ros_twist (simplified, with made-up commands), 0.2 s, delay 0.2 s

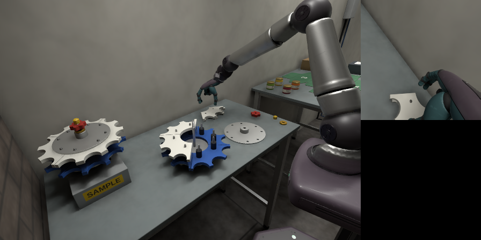R 619 -198 953, 0 0 -100, 100 10 0, 71, tips 15 4 124, 24 90 125, 7 90 125, -10 40 66, -21 39 59. Base. Camera 128 619 1374, 57 -67 -48, -79 -61 -8

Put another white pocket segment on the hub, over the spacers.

twist: {linear: {x: 0.009, y: -0.042, z: -0.045}, angular: {x: -0.01, y: 0.00, z: -0.16}}
gripper: {position: 0.071}
thumb: {thumb_x: 0.000, thumb_y: 0.000, thumb_z: 0.000}
index: {index_x: 0.000, index_y: 0.000, index_z: 0.000}
middle: {middle_x: 0.000, middle_y: 0.000, middle_z: 0.000}
ring: {ring_x: 0.000, ring_y: 0.000, ring_z: 0.000}
little: {little_x: 0.000, little_y: 0.000, little_z: 0.000}
cmd_vel: {linear: {x: 0.000, y: 0.000}, angular: {z: 0.00}}
